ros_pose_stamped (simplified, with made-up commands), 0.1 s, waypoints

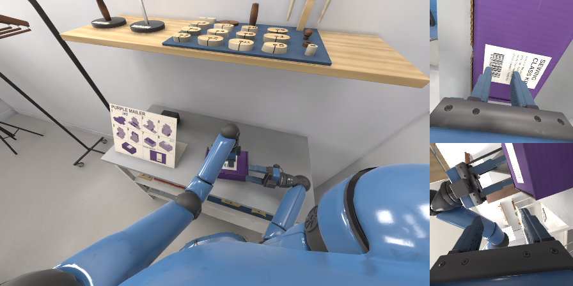R 372 -238 980, 43 90 -3, -17 5 -98, 70. L 473 -180 944, -3 -10 -99, 95 -32 0, 36. Base. Head -12 52. Camera 105 -16 1596, 61 -12 -78, -20 -98 0
right_pose: {position: {x: 0.3723, y: -0.2378, z: 0.9804}, orientation: {x: -0.682, y: 0.217, z: -0.094, w: 0.692}}
right_gripper: {position: 0.0700}
left_pose: {position: {x: 0.4734, y: -0.1801, z: 0.9442}, orientation: {x: 0.811, y: 0.582, z: -0.044, w: 0.032}}
left_gripper: {position: 0.0360}
base: {forward: 0.0000, left: 0.0000, turn_left: 0.000}
head: {pan: -0.202, tilt: 0.899}

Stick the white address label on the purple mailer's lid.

right_pose: {position: {x: 0.3731, y: -0.2424, z: 0.9833}, orientation: {x: -0.681, y: 0.221, z: -0.098, w: 0.692}}
left_pose: {position: {x: 0.4745, y: -0.1775, z: 0.9525}, orientation: {x: 0.815, y: 0.577, z: -0.044, w: 0.029}}
base: {forward: -0.0003, left: 0.0002, turn_left: 0.000}
head: {pan: -0.198, tilt: 0.899}
